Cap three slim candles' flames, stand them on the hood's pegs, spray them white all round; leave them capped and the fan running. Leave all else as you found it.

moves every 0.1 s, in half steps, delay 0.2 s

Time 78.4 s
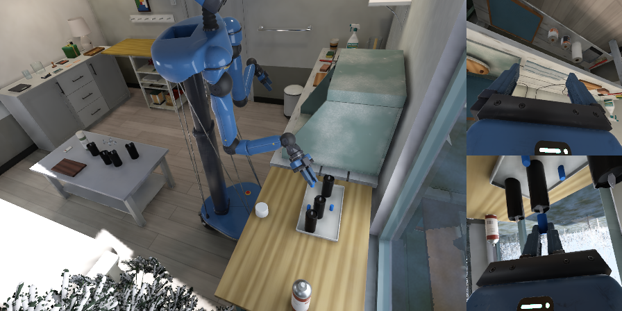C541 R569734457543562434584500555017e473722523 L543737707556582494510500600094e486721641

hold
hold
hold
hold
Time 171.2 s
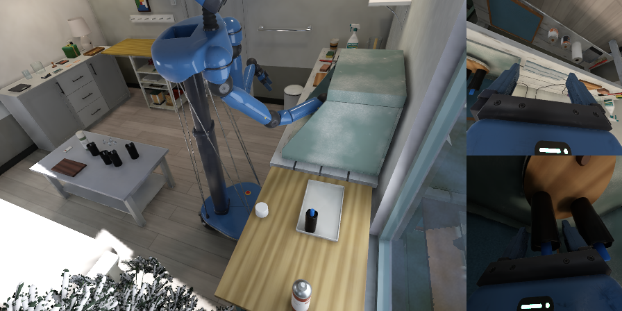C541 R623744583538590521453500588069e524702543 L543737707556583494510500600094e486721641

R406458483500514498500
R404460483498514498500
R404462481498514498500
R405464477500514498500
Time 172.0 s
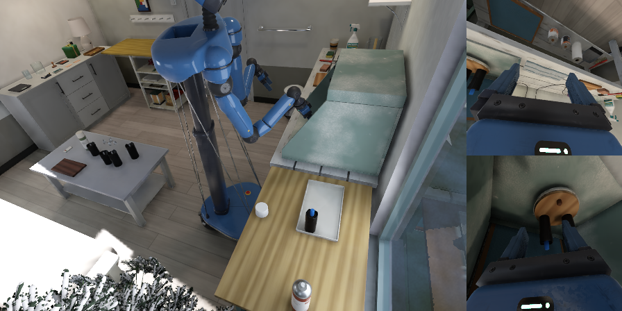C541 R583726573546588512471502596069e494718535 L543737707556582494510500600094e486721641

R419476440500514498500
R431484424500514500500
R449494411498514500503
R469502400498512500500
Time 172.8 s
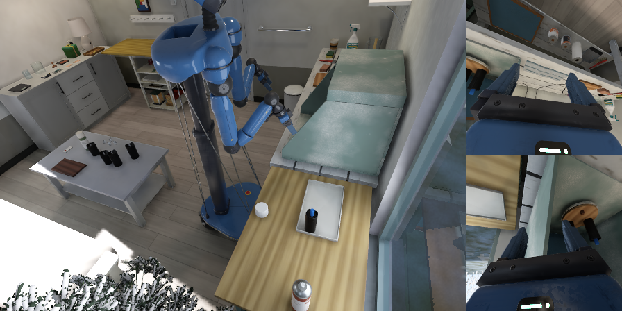C541 R558721539548588502490503599072e471722523 L543737707556582494510500600094e486721641

R518520396
R520518397
R522518397
R521516395500498498500
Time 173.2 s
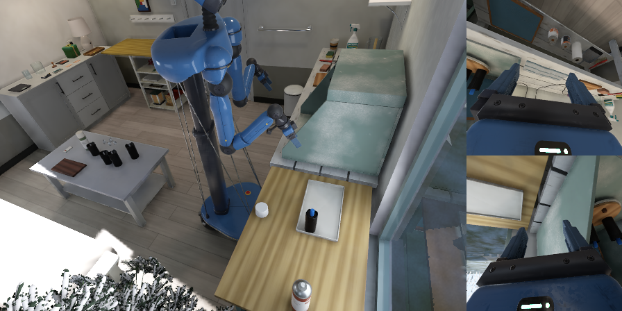C541 R561725517549587502491503600072e470722524 L543737707556582494510500600094e486721641

R519514396500496498500
R518514396500496498500
R516512396500496498500
R514512396500494498500
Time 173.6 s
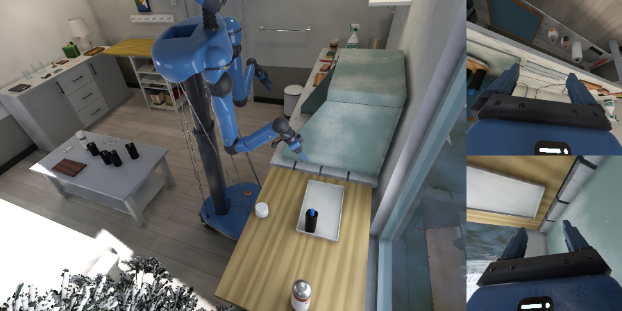C541 R566728494550587504488502599072e478721520 L543737707556582494510500600094e486721641

R512512397500494498500
R507510395502494498500
R505510396502492498500
R503512396499492496500
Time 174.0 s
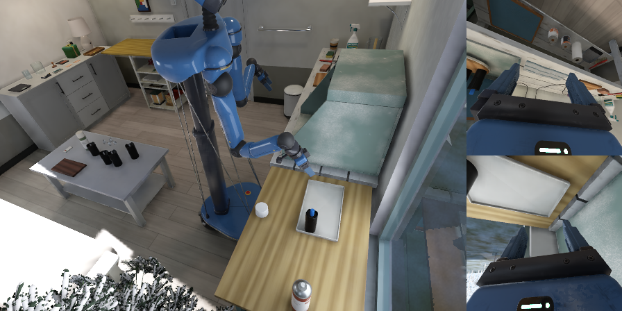C541 R568731471551586507484501599072e486719510 L543737707556582494510500600094e486721641

R500514399499492496500
R496516399501492496500
R490518402501492496500
R487520407501492496500
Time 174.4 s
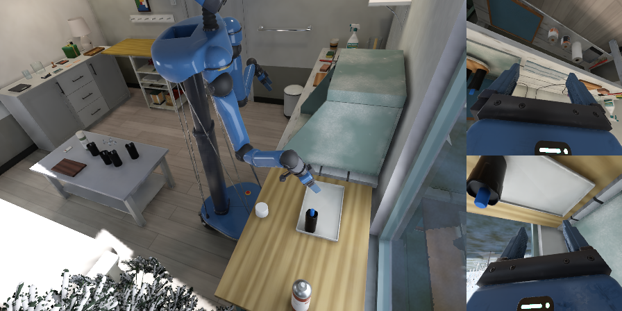C541 R569734448553584512477501597072e492715497 L543737707556582494510500600094e486721641

R488518425502492498500
R490514451502494498500
R492508475
R497502492
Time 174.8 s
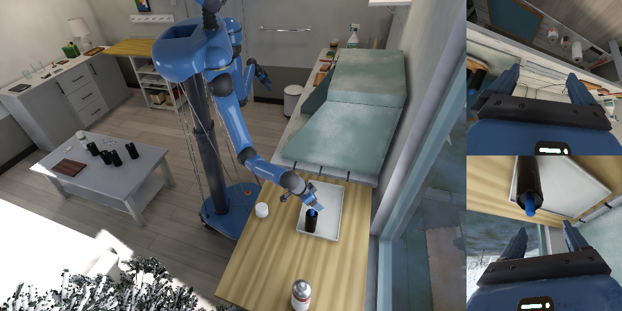C541 R567738431554583517471500596072e494711487 L543737707556582494510500600094e486721641

R500498500
hold
hold
hold
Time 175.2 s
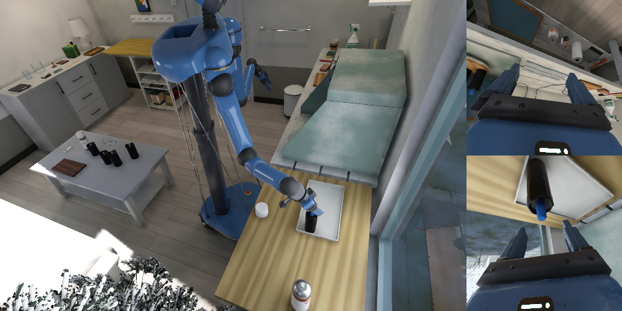C541 R566739428554582517470500595072e494709485 L543737707556582494510500600094e486721641

hold
hold
hold
hold
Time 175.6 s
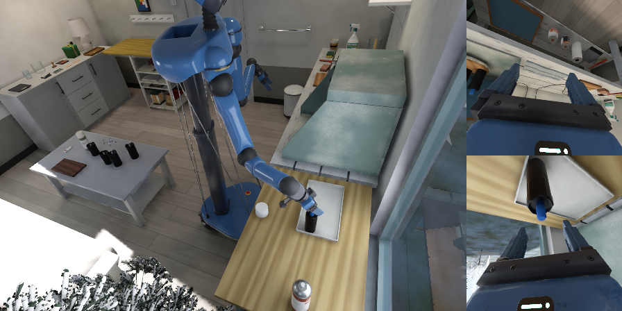C541 R566739428554582517470500596072e494710485 L543737707556582494510500600094e486721641

hold
hold
hold
hold
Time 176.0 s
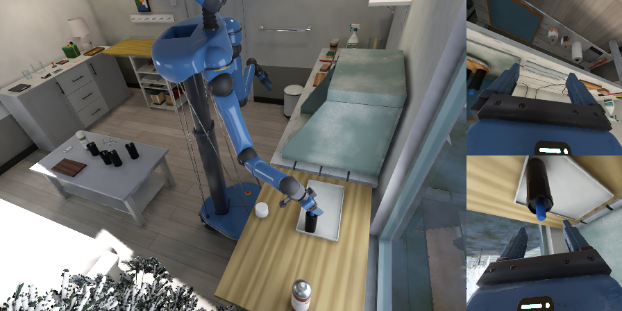C541 R566739428554582517470500596072e494710485 L543737707556582494510500600094e486721641

hold
hold
hold
hold
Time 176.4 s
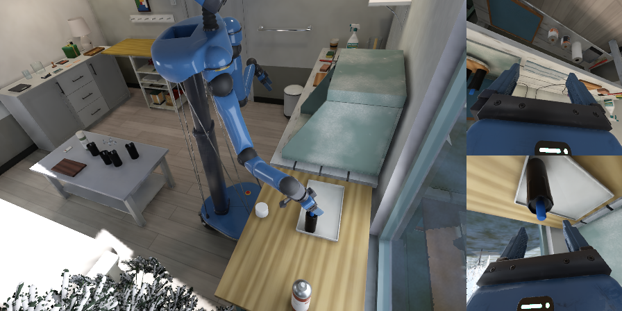C541 R566739428554582517470500596072e494710485 L543737707556582494510500600094e486721641

hold
R500512500500498500497
R500528500498498500500
R500548500
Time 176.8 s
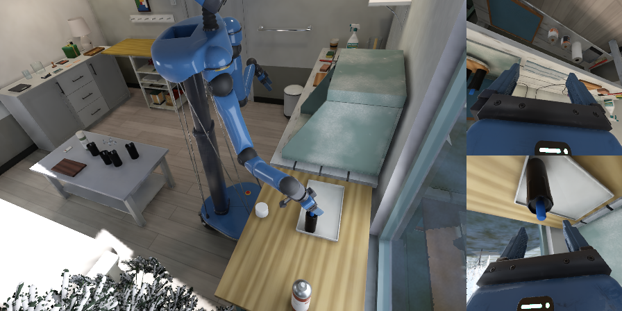C541 R566739428554582517470500595072e494710485 L543737707556582494510500600094e486721641

R500564500
R500568500
R500560500
R500544500
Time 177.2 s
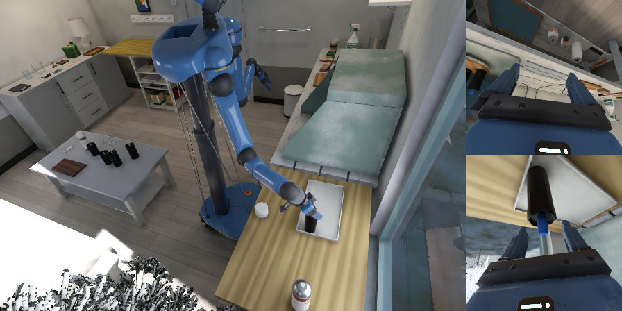C541 R566751428554582517469500595069e494711486 L543737707556582494510500600094e486721641

R498530500500500500497
R498516500
R500506500
hold
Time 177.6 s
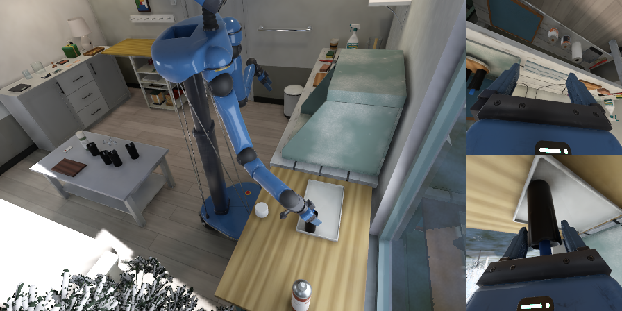C541 R566760428554582517469500595066e493711486 L543737707556582494510500600094e486721641

hold
R500500500500500500479
hold
hold
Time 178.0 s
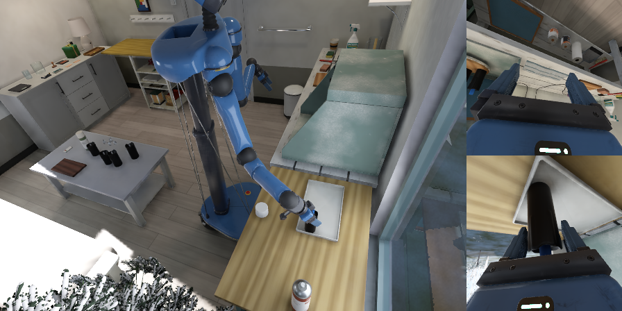C541 R566760428554582517469500595059e493711486 L543737707556582494510500600094e486721641

hold
hold
hold
hold
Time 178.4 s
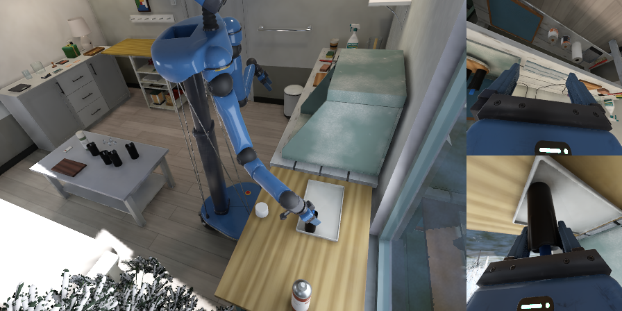C541 R566760428554582517469500595055e493711486 L543737707556582494510500600094e486721641

hold
hold
hold
hold
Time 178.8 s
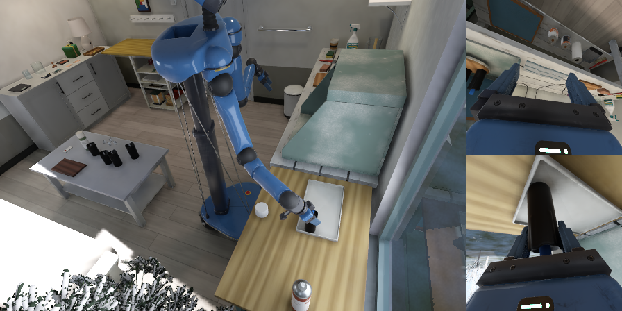C541 R566760428554582517469500595055e493711486 L543737707556582494510500600094e486721641

hold
hold
hold
hold
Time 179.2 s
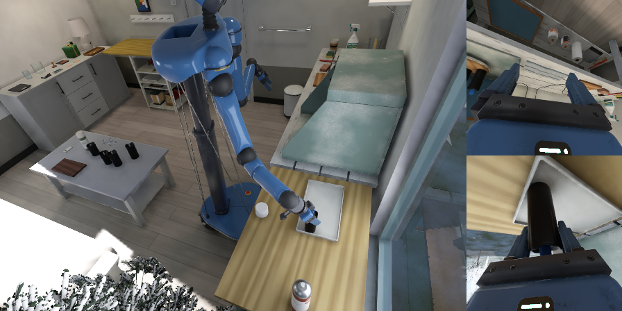C541 R566760428554582517469500595055e493711486 L543737707556582494510500600094e486721641

hold
hold
hold
hold
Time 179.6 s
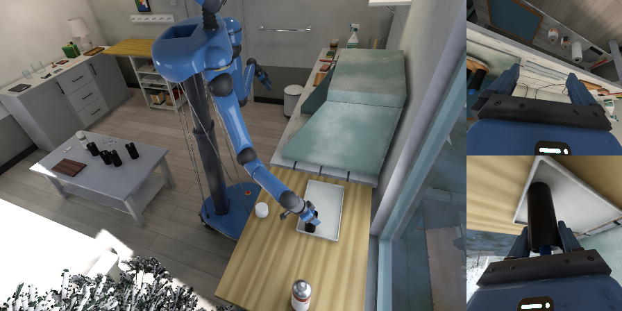C541 R566760428554582517469500595055e493711486 L543737707556582494510500600094e486721641

hold
R500484500
R499470506
R495462531500498500500
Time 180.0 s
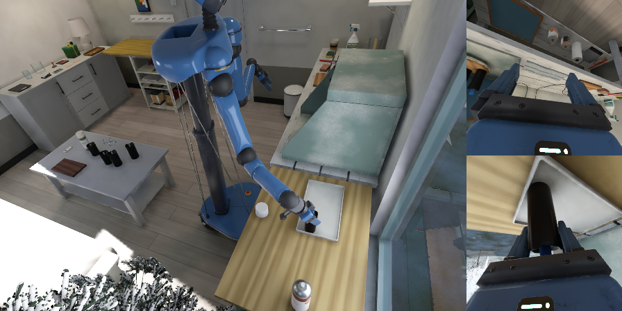C541 R566760428554582517469500595055e493711487 L543737707556582494510500600094e486721641

R492462560500496500500
R488472585500492500500
R486484602500490500500
R485492608502490500500
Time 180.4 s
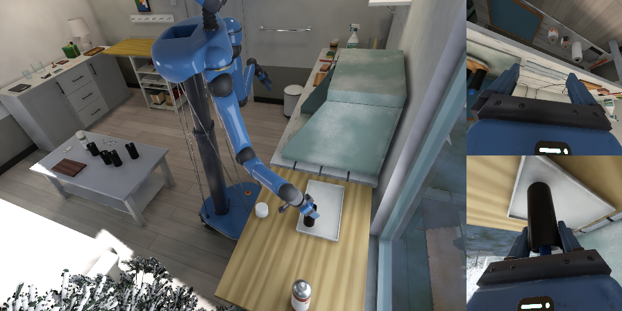C541 R565752437553583518468501595055e490715495 L543737707556583494510500600094e486721641

R485496610502490500500
R485498610502490500500
R483498608500488500500
R481496608500488502500
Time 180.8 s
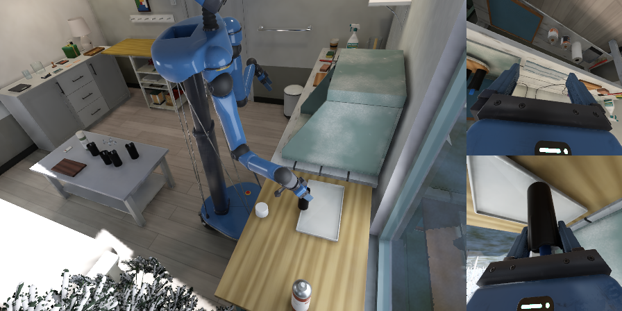C541 R561751461552583522461500592055e482720511 L543737707556583494510500600094e486721641

R481496608502490502500
R481498608502488500500
R481498606502488500500
R479496607502488500500
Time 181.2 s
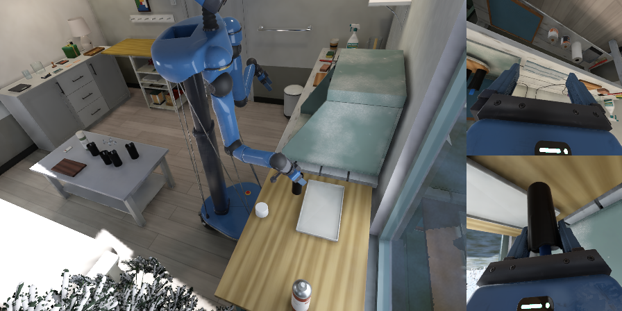C541 R557750485549583526454500589055e471722524 L543737707556583494510500600094e486721641

R477496605502488500500
R473496606502486500500
R471494606502486500500
R468492604500486500500
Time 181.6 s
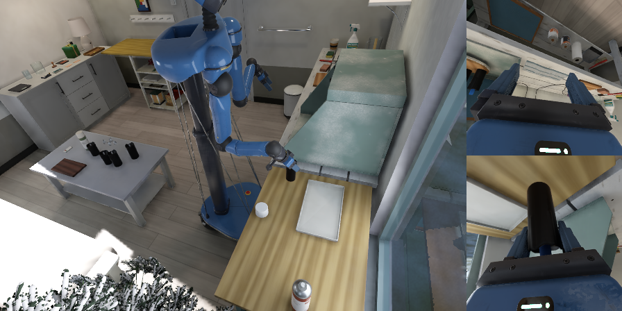C541 R552749508546583531446500584055e457720532 L543737707556583494510500600094e486721641

R466490605500484500500
R464490603502484502500
R462490601504484501500
R460490604504484501500
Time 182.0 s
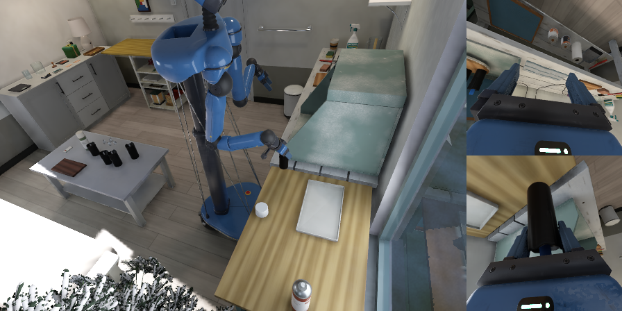C541 R545748532542584535436500577055e444717530 L543737707556582494510500600094e486721641

R464490603502486502500
R481492604502490502500
R505494603
R541496593502504500500
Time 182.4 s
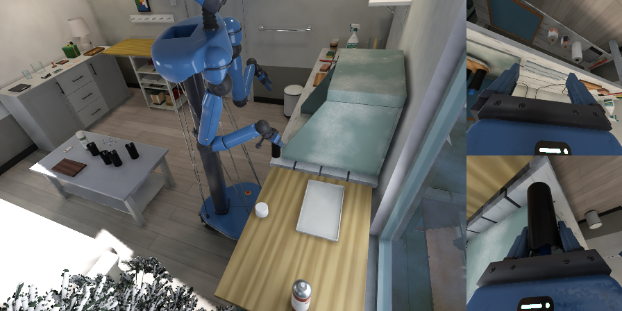C541 R537745554537584540429498570055e439715517 L543737707556582494510500600094e486721641

R572494580502512500500
R590492564502518500500
R598492553500520498500
R599490547500522498500
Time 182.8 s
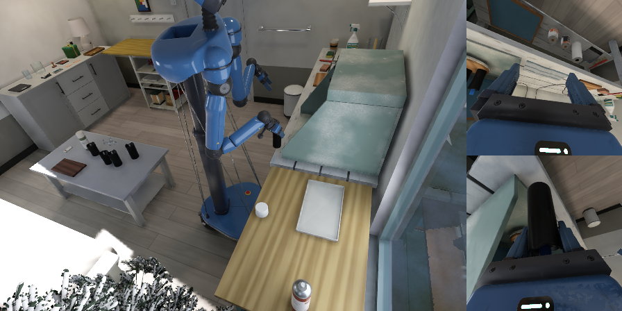C541 R547744573539583540432497574055e459720517 L543737707556582494510500600094e486721641

R600488542500522498500
R601488538500522498500
R603490536498522498500
R603490534498522498500
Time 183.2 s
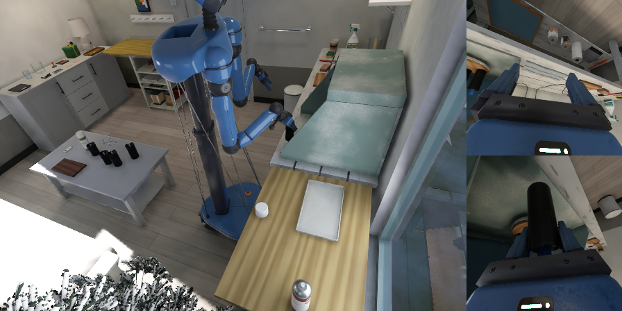C541 R569743583546583532445498584055e480721528 L543737707556582494510500600094e486721641

R602488532500522498500
R600488528500522498500
R591490526498520498500
R568492519498514498500
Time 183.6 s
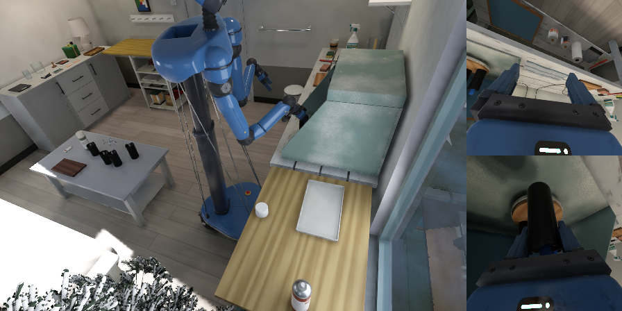C541 R592741591551583523460499592055e498716540 L543737707556583494510500600094e486721641

R542494511500510498500
R519496503
hold
hold
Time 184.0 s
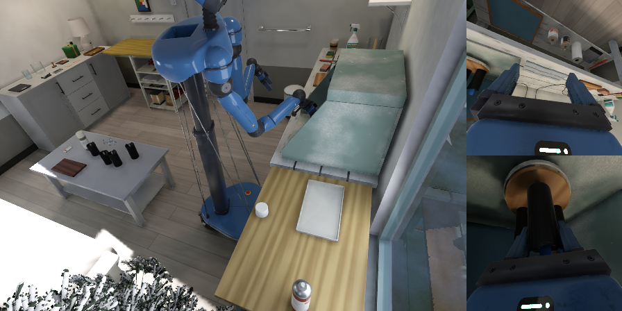C541 R605739595554583517470500595055e507712545 L543737707556583494510500600094e486721641

R500500498
hold
hold
hold
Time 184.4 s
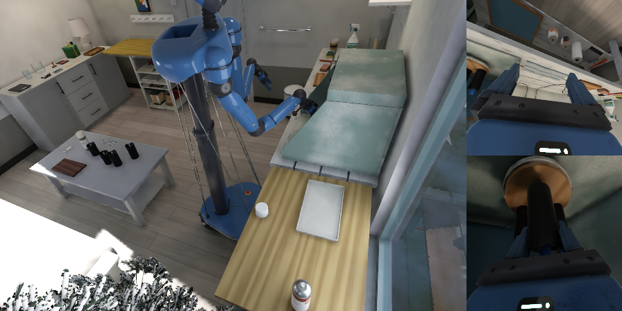C541 R605739595554582517470500595055e507712545 L543737707556582494510500600094e486721641

hold
hold
hold
hold
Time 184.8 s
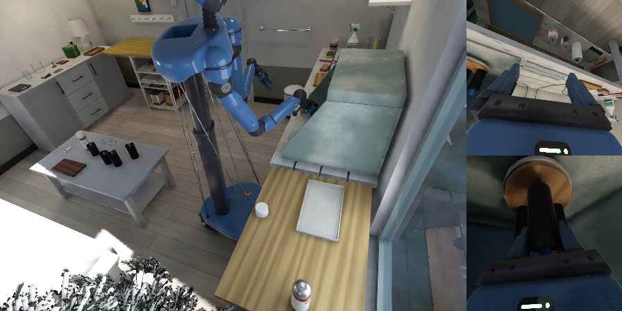C541 R605739595554582517470500595055e507712545 L543737707556582494510500600094e486721641

hold
hold
hold
hold
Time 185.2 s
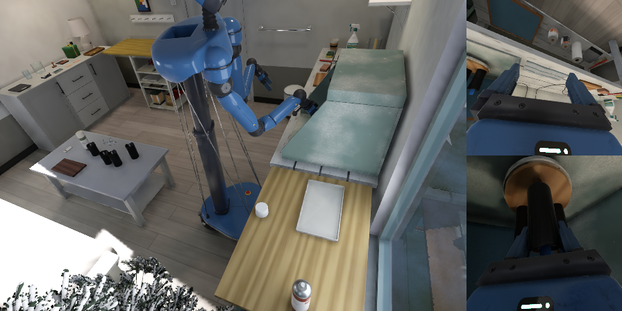C541 R605739595554582517470500595055e507712545 L543737707556582494510500600094e486721641

hold
hold
hold
hold
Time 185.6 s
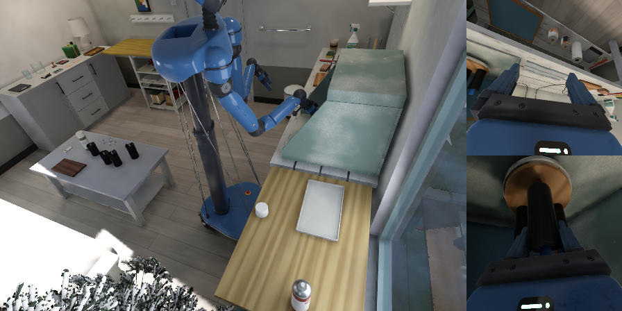C541 R605739595554582517470500595055e507712545 L543737707556582494510500600094e486721641

hold
hold
hold
hold
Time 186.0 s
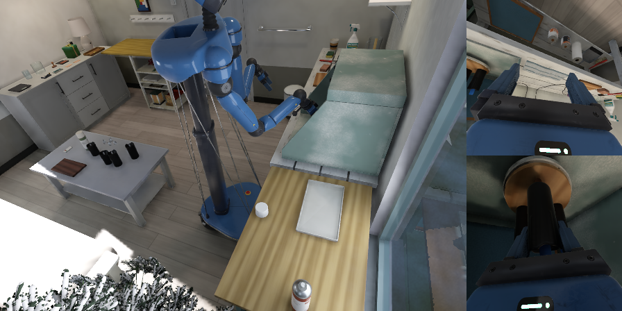C541 R605739595554582517470500595055e507712545 L543737707556582494510500600094e486721641

hold
hold
hold
hold
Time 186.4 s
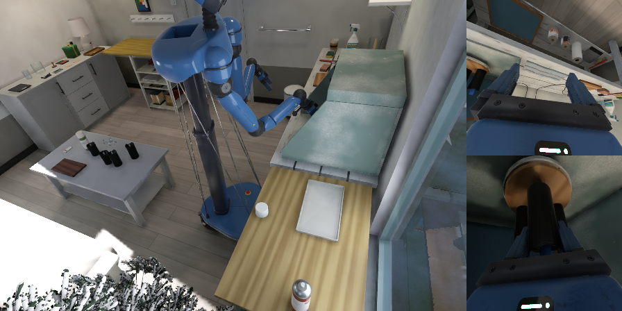C541 R605739595554582517470500595055e507712545 L543737707556582494510500600094e486721641

hold
R498508500
R498520502500500502500
R498524502
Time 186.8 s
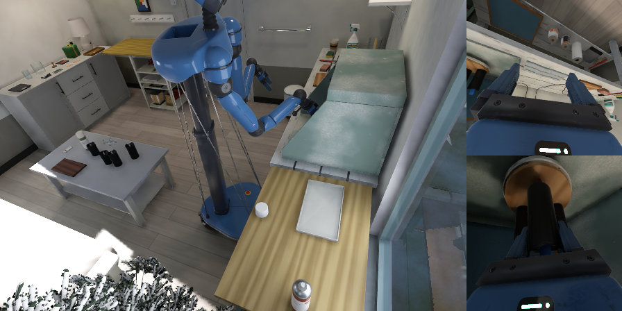C541 R605739595554582517470500595055e507712545 L543737707556582494510500600094e486721641

R500522500
R500520500
R500518500
R498516500
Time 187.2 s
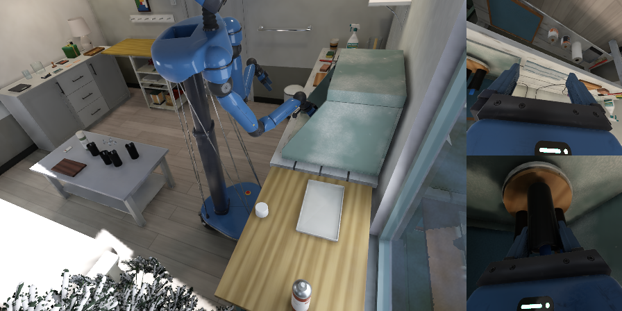C541 R605745595553583517470500595055e506712545 L543737707556582494510500600094e486721641

R500512500
hold
hold
hold
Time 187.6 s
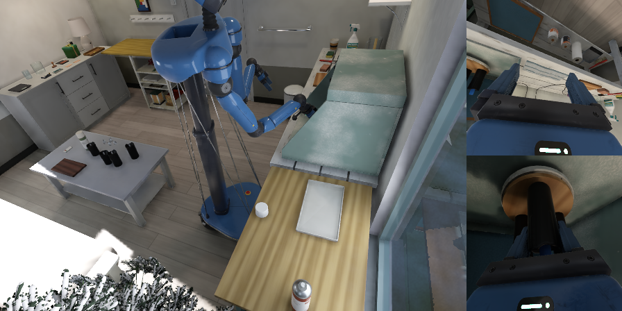C541 R605748595553583517470500595055e506712544 L543737707556582494510500600094e486721641

hold
hold
hold
hold
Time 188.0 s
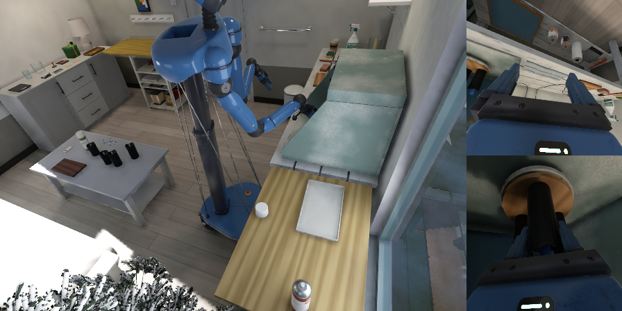C541 R605748595554583517470500595055e506712544 L543737707556582494510500600094e486721641

hold
hold
hold
hold
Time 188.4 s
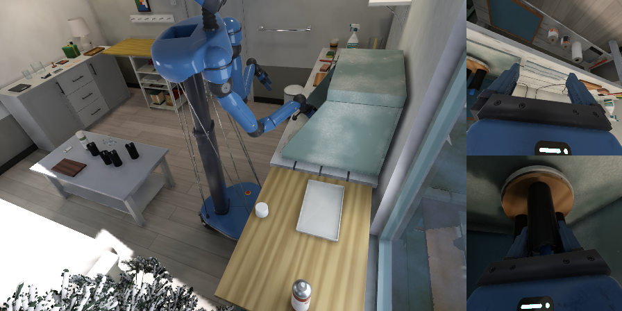C541 R605748595554583517470500595055e506712544 L543737707556582494510500600094e486721641

hold
hold
hold
hold
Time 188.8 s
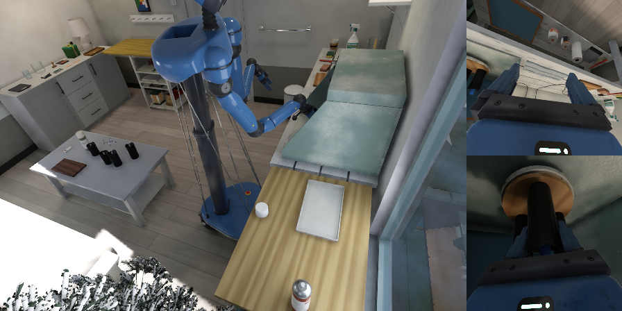C541 R605748595554583517470500595055e506712544 L543737707556582494510500600094e486721641

R500504498500502500513
hold
hold
hold
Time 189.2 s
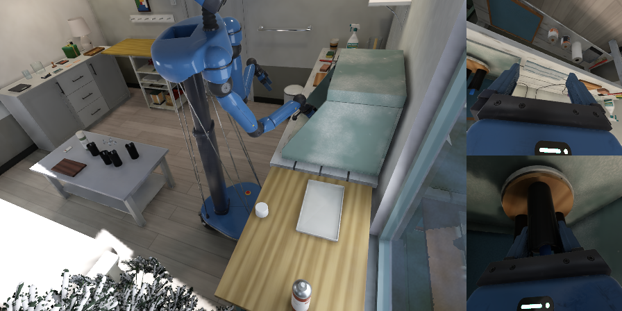C541 R605748595554582517470500595055e506712544 L543737707556582494510500600094e486721641

R500498500
R491490497
R479480493
R457468483498502502500
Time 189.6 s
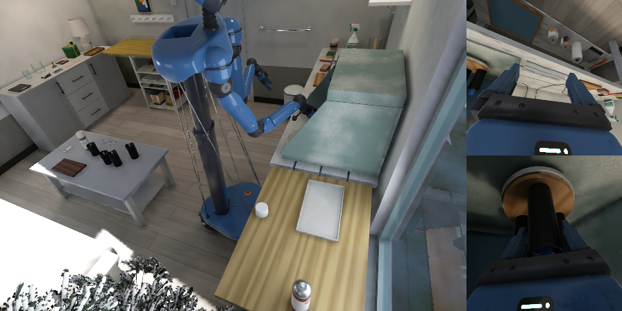C541 R605748595554583517470500596068e505713544 L543737707556583494510500600094e486721641

R437456472499506504504
R421454464499510504500
R414458457497514507507
R413464451497516509500
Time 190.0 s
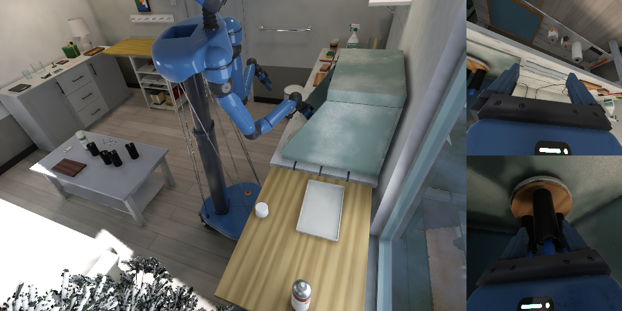C541 R594740590553584515473500596068e497716540 L543737707556582494510500600094e486721641

R414466447497518509503
R416468443497518509500
R417470439497516509503
R424476429497516509500
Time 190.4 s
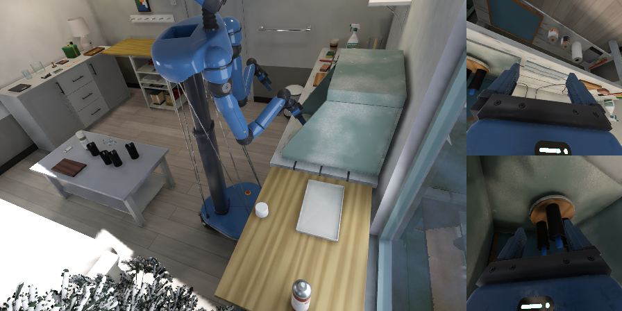C541 R577733581550586508484500599077e489719536 L543737707556582494510500600094e486721641

R432480420500518510503
R447488409500516510500
R460496403499512508503
R473504397499512508500
